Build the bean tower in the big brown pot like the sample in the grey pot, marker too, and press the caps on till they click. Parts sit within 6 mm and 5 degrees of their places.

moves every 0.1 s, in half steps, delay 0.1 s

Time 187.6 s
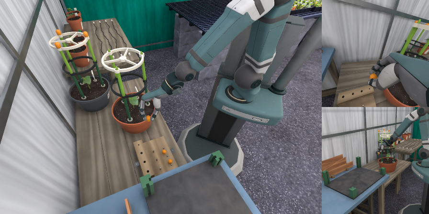C548 R490631353486586452404500528013t515531624i524557626m506562625e590530393

R477392513499504502500
R475394519499506502500
R472396524500508500500
R467398531500508500500
R463402538501510503500
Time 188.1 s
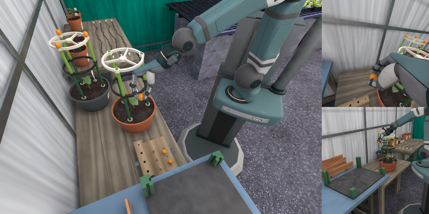C548 R484603357483586452405499532013t515531624i524557626m506562625e601529397

R457408546501512503500
R453416553500514500500
R444428562500516500500
R440442568500516500500
R439470570502516501500
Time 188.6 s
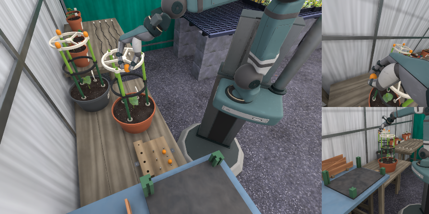C548 R473580369478586454409499542013t515531624i524557626m506562625e599529397

R442498565501514503500
R456524548501510503500
R472540527
R488544514500502500500
R496538507
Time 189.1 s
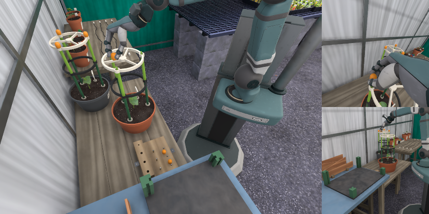C548 R460580382473586457414498551013t515531624i524557626m506562625e589530396

R501524503
hold
hold
hold
hold
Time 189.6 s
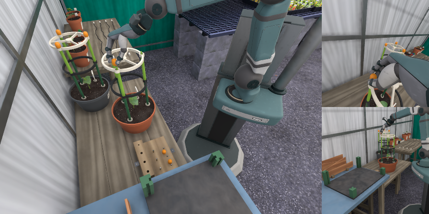C548 R460585382473586457414498552013t515531624i524557626m506562625e588530396

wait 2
R503504499502498501500
R506508499502498504500
R506514499
R503518499
R504522501
R508520503
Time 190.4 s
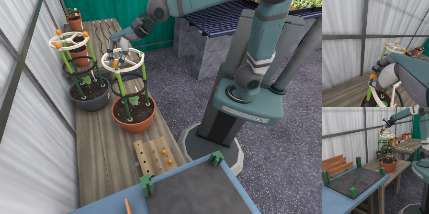C548 R461588382471586458414496551013t515531624i524557626m506562625e589530396

R508512503
hold
hold
hold
Rt501510497i498494498m500495498
R500500500t500504499i499498499m500498499
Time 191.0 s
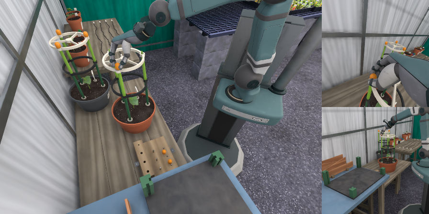C548 R462590383471586458414496551013t515531624i525557626m506562625e590530397

R502496501t500499500i500501500m500501500
R504490505t500497500i500503500m500503500
R508480510501500498500t500495500i500505500m500505500
R509472511504498498500t500495500i500509500m500505500
R506476506509494494500t500499500i500507500m500502500
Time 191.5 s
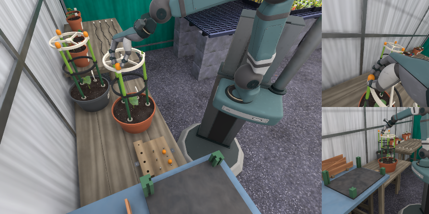C548 R463588384472587458414497551022t515527624i524562626m506566625e591530397

R501486503513488492500i500503500
R494492498518482488500t501501500
R493494496522476488500
R494494494522474488500
R494494494524472489500
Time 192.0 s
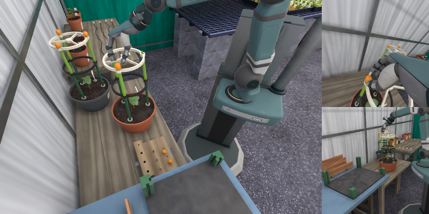C548 R463585384485594469407497537026t515526624i524567626m506567625e588530397

R494496494523472491500
R496496492522472493500
R497496493521474494500
R496496495518476495500
R498498496514482497500
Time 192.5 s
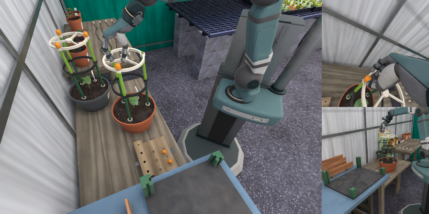C548 R462584384497599486401499514026t515526624i524567626m506567625e582531396

R498498496508486498500
hold
R500498500503498499500
R500500500500500500500
hold
hold
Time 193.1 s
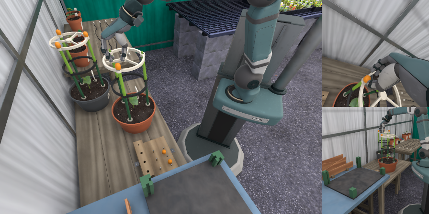C548 R462583383499600491400500505026t515526624i524567626m506567625e580532396

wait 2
Rt500505500i499494500m501495500
hold
Rt500505500i500493500m500495500
Rt500504500i500493500m500495500
Rt500504500m500495500
Rt500504500m500495500
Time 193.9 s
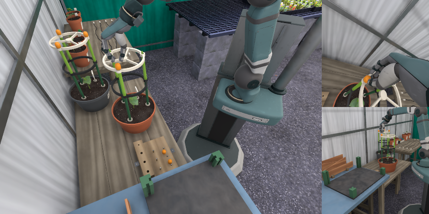C548 R462583383499600491400500506013t515532624i524559626m506561626e580532396

Rt500504500
Rt500507498i499496498m500496498
R500504500t500502500i500500499m500499500
R503512499
R503518499i501502501
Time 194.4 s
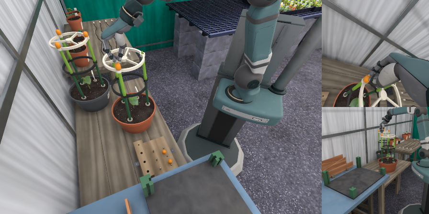C548 R462584383499600491400500506000t516539624i523553625m507555625e580532396

R500522500
R500528500
R499534502
R499542502i500501500m500501500
R498552503t500501500i500501500m500501500
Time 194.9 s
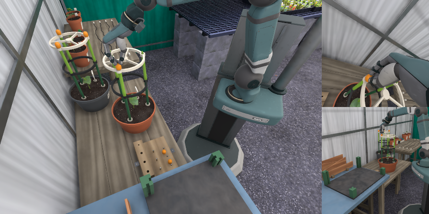C548 R462587383498600491400498506003t515537625i524555625m506555625e580532396

R498554503
R499554502t500502500i499501501
Rt500505499i499499500m500499500
Rt500507498i499497499m500497499
hold
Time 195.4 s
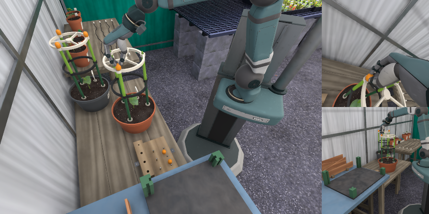C548 R462588383496599491400497506005t515538624i524557625m506558626e581532396

R498542503t500503499i499498500m500498499
R499524502t500499501i500499501m500499500
R499502502t500497500i500501500m500502499
R500478500t500495501i500504500m500504500
R504462493t500488500i501511500m500510500
R512454482500498500500t500484500i499515500m500514500
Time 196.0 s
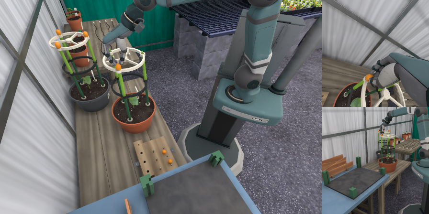C548 R462587383499600491400500506009t515535624i525559625m506560625e580532396

R519468465497496501500t500488500m500510500
R522488445496494499500i499506500
R523518433496494499500
R522552431493496500500
R519584438490500501500
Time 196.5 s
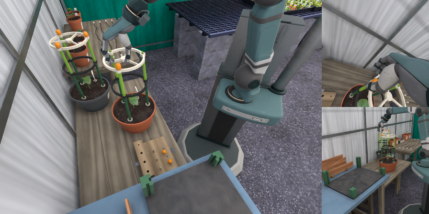C548 R467581373499599488400500502038t515521624i524573625m506573626e584531395

R517602449488504499500
R518608459488506499500
R519610467487508501500
R522612474486510503500
R524612478484512502500
